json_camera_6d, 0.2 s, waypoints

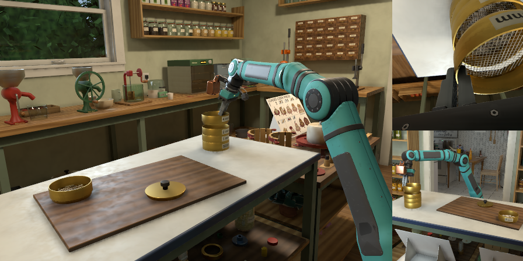R 121 -83 1482, -32 83 44, -55 22 -81, 4. Camera 1283, -4 -97 -23
{"arm": {"position": [0.121, -0.083, 1.482], "rotation": [0.770, 0.506, -0.389, -0.549, 0.216, -0.807], "gripper": 0.004}}

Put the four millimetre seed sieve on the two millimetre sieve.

{"arm": {"position": [0.122, -0.080, 1.482], "rotation": [0.769, 0.506, -0.391, -0.551, 0.212, -0.807], "gripper": 0.000}}
